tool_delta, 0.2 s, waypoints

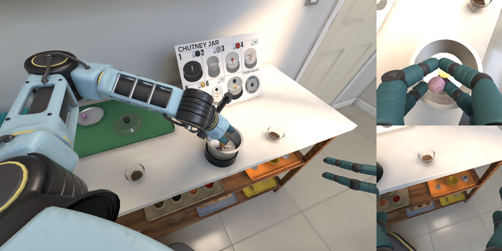R 409 361 192, -3 64 76, 100 0 4, 112, tips 19 -79 123, 19 79 123, -19 79 123, -19 -79 123. L 105 411 345, 42 81 41, 70 1 -72, 0, tips 19 6 130, 19 -7 130, -19 -23 131, -19 14 131. Base. Head 32 48. Camera 546, 0 74 67, 100 0 0

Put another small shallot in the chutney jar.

R500500500500500500500t501500500i500500500m500500500r500500500 L498513507498500501500t500497499i500504499m500506499r500494498 B500500500 E499500
